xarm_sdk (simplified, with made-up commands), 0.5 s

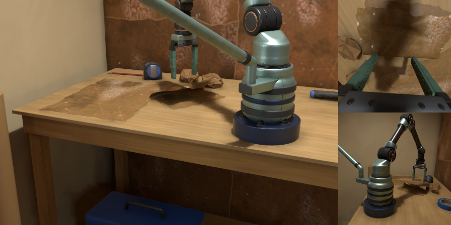R 430 -77 894, -1 0 -100, 2 100 0, 80. Camera -701 888 1259, 74 -59 -32, -62 -78 -1
arm.set_servo_cartesian([430.3, -76.8, 894.5, 179.9, -0.4, 178.6])
arm.set_gripper_position(850)

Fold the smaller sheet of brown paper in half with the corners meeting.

arm.set_servo_cartesian([451.4, -78.4, 855.4, 179.9, -0.4, 179.9])
